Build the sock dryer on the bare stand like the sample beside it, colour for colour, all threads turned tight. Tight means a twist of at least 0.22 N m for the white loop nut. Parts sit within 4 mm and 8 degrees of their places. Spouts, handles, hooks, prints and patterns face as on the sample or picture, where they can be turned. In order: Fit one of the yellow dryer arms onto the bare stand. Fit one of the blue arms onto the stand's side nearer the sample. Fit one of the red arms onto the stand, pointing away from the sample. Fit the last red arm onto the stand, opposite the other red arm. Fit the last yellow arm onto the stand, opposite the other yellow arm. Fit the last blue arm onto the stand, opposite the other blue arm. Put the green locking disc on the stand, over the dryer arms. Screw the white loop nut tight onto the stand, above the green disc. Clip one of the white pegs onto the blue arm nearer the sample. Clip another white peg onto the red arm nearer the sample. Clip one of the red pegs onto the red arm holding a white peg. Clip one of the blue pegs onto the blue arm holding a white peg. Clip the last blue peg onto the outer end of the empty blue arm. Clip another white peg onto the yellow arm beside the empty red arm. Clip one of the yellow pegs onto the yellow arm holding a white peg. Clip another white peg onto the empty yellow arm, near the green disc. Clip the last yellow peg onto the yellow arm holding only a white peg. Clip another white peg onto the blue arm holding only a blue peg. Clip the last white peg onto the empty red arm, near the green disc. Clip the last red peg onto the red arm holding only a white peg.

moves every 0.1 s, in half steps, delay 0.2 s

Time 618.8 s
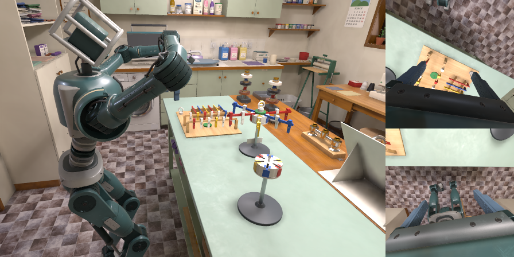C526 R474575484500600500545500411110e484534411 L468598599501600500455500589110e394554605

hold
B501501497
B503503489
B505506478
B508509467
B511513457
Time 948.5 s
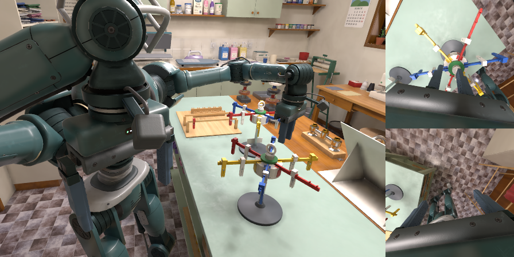C526 R477557314500600500432500427110e413536294 L572591435500600500430500429032e541550498

L457512631499478502500
L455516631501476502500
L456518629501476502500
L454518628502474501500
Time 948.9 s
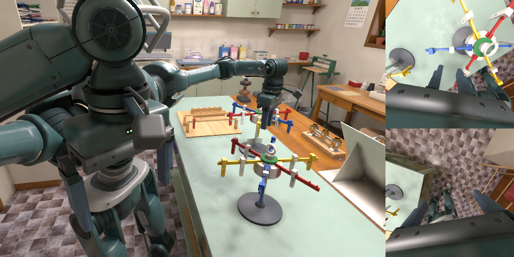C526 R477557314500600500432500427110e413536294 L565593459501600499441500419032e528554522

L450518627502474501500
L449516625499474502500
L447516624499474502500
L445516623502474501500e382526549
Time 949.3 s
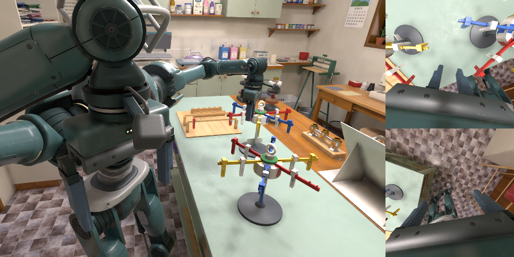C526 R477557314500600500432500427110e413536294 L555597486501600499457500410032e506559540

L443516623502474501500e381532536
L441516622502474501500e384526524
L438516617499474502500e376498518
Re498500499 L436520619499474502500e375470507
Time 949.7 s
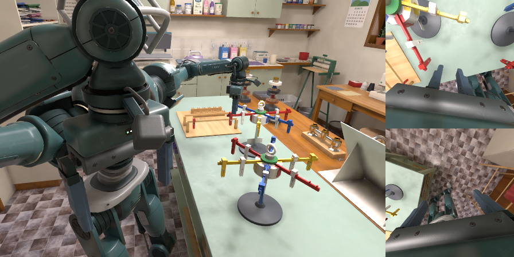C526 R477557314500600500432500427110e413536294 L543600512500600500475500403032e481565549

L438530613502476501500e386472498
L439546609502476501500e400490492
L440560603502478501500e416502488
L441568601500480500500e427506485
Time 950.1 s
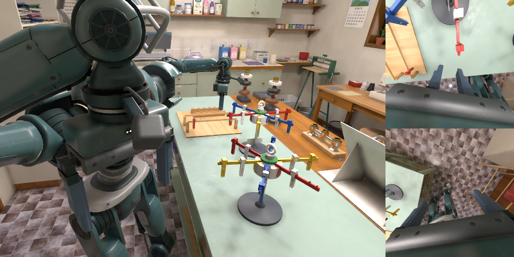C526 R477557314500600500432500427110e413536294 L529606536500600500493500400032e457560549

Re502500501 L440570597500480500500e439510482
L438570597502480501500e449512483
L438570597502482501500e458512486
L438572597502484501500e467520486
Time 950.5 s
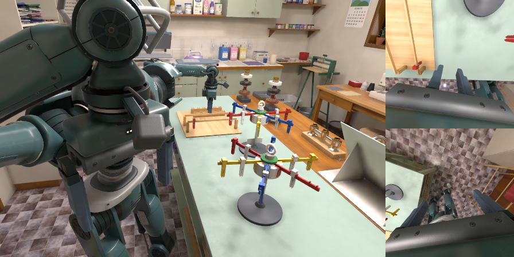C526 R477557314500600500432500427110e413536294 L517621557499600500508500400032e443562546

L439568593500486500500e476526489
L443564587501488498500
L455552568502490501500
L470532545502492501500
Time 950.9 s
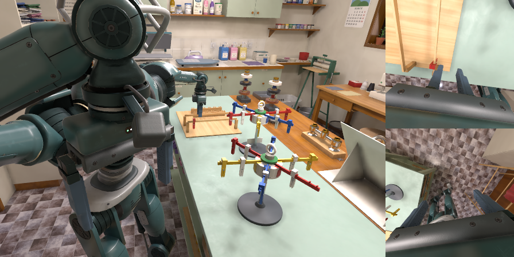C526 R477557314500600500432500427110e413536294 L504636577500600499519500402032e439567544

L487516521
L496504507
hold
hold
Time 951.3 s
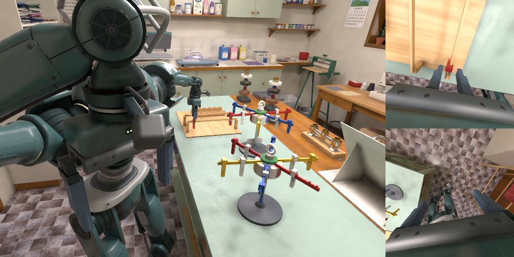C526 R477557314500600500432500427110e413536294 L500641583499600500522500402032e439568544

L501514498501500498500
L498530499
L498530499
L500522500e502518499
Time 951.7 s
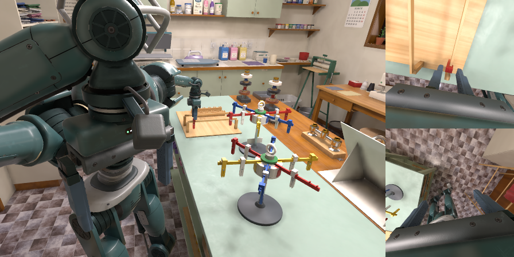C526 R477557314500600500432500427110e413536294 L499643583500600500522500402032e439569544

L500512500e499510498
Le500502500
hold
L502500501500500500468
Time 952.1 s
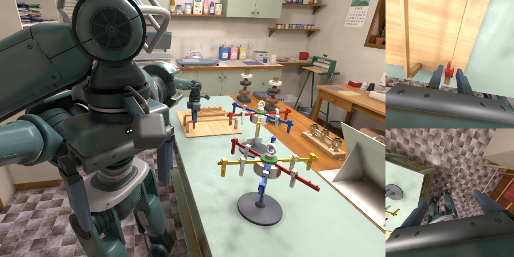C526 R477557314500600500432500427110e413536294 L499646583500600500522500402032e439571544

hold
L500500500
hold
hold
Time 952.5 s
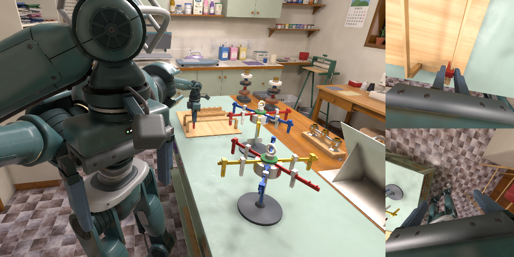C526 R477557314500600500432500427110e413536295 L499646583500600500522500402017e439571544

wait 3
L499478502
L499452504
L497418503e490468499
L498398499e485466495
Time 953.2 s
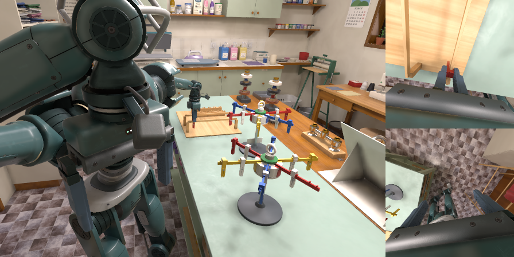C526 R477557314500600500432500427110e413536295 L499643583500600500522500402016e439569544

L507400490500502500500
L519416472500504500500
L537430444500508500500
L553438420499510502500e513482506
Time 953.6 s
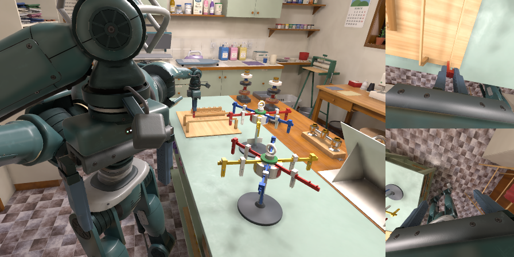C526 R477557314500600500432500427110e413536294 L500624582501600501521501402016e436561543

L562442403499514502500
L565442398498516499500
L566442396498516499500
L566442396498516499500e553490518
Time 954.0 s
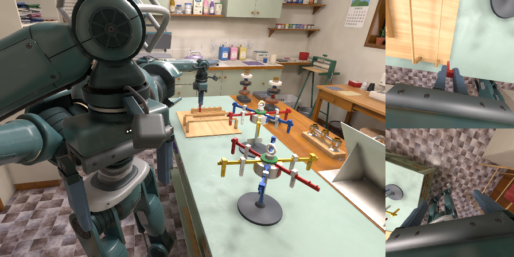C526 R477557314500600500432500427110e412535294 L511610565500600502513502401016e440557545

L563442398500518500500e563494519
L563442398500518500500e570478516
L563444398498520499500e580468513
L562452395498520501500e590462508
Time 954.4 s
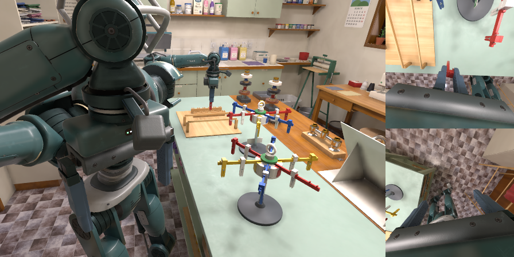C526 R477557314500600500432500427110e413536294 L525598543501600502500502400016e453553548

L564468389498522501500e601480505
L565486386498522499500
L565498384498524499500
L565500379498524499500
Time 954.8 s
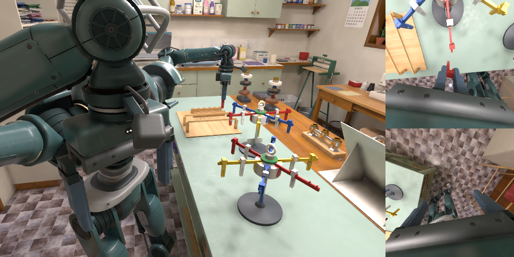C526 R477557314500600500432500427110e413536294 L538589520500600501485501401016e474550549

L563502379500526500500
L562502374500526500500
L559502376498526499500e636550434
L558502375499524498500e621536421
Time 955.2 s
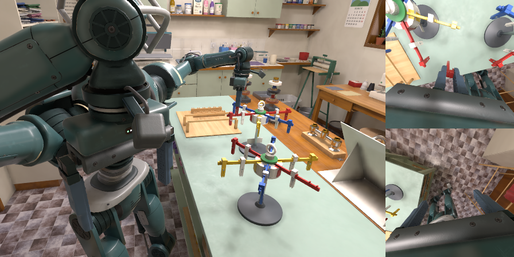C526 R477557314500600500432500427110e413536295 L551589495500600501467501405016e504560542

L555500377501524498500e609518411
L553500378501524498500e592494412
Re500500500 L551500377501524498500e578472410
Re498500499 L551500377501524498500e567456407
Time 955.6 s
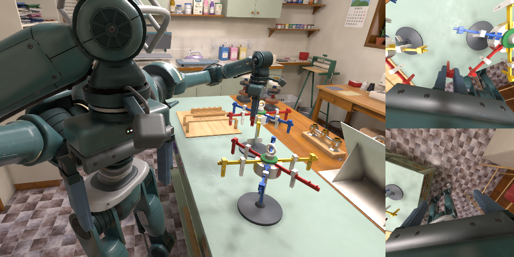C526 R477557314500600500432500427110e413536294 L563589469500600500451500413016e527564523

L551502377501522498500e558452402
L549502375499522498500e552466392
L547502376498520499500e544482386
L547504374498520499500
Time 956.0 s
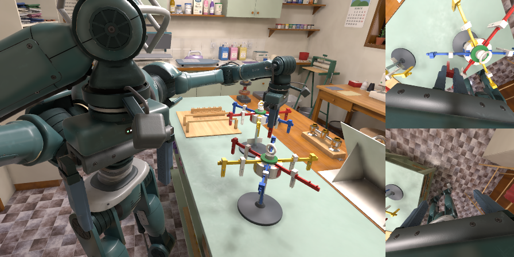C526 R477557314500600500432500427110e413536294 L574589443501600501438501422016e540555502

L545504374498520499500
L544506373498518499500
L542510377499516498500
L540516387499514498500
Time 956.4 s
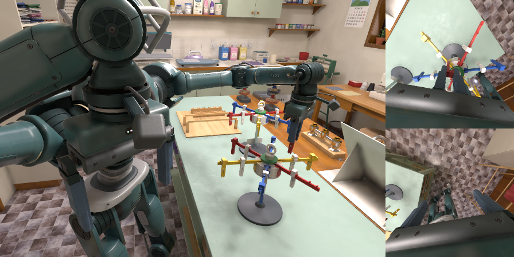C526 R477557314500600500432500427110e413536295 L583590416500600501427500432016e546553474

L532518413499512498500
L523516444498508499500
L514508475
L504504493
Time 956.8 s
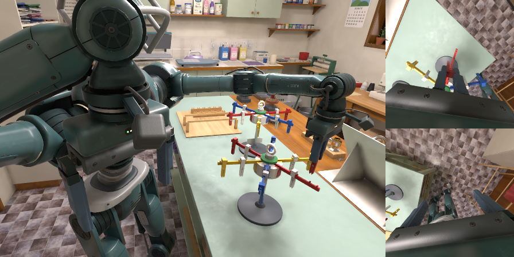C526 R477557314500600500432500427110e413536295 L590593395501600501421501439016e542552449

hold
hold
L499524502499502502500
L499546502499504502500
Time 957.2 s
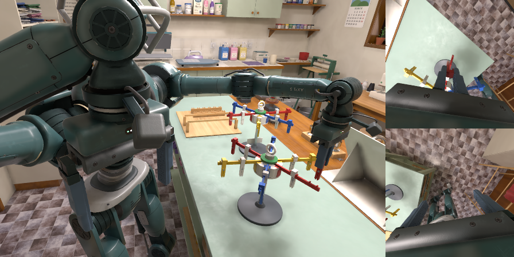C526 R477557314500600500432500427110e413536295 L591594393501600500420501440016e541552448

L498558501
L497552497
L493544494
L495534496
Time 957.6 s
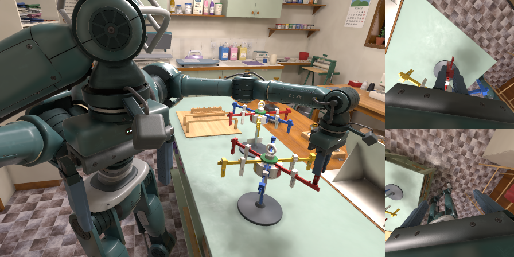C526 R477557314500600500432500427110e413536295 L591603393500600500419500441016e543557450

L496528499
L500522500
L502518501
L504518501
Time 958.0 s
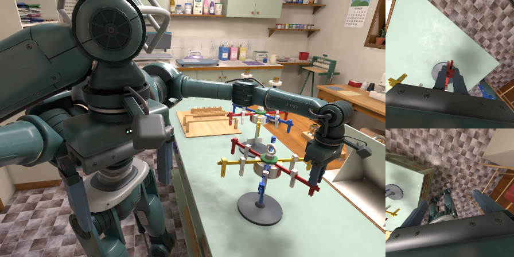C526 R477557314500600500432500427110e413536295 L590610392500600500419500441016e543560450

L505520504
L505522506
L503518505
hold
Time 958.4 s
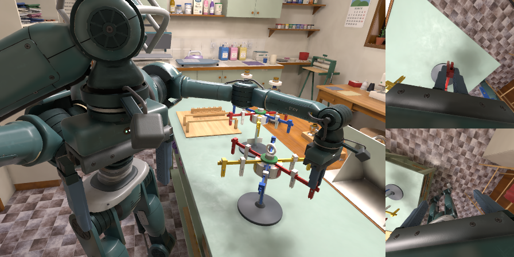C526 R477557314500600500432500427110e413536294 L590612392500600499419500441016e543561450

hold
L503508505
L503502505500500500511
hold
L503502505
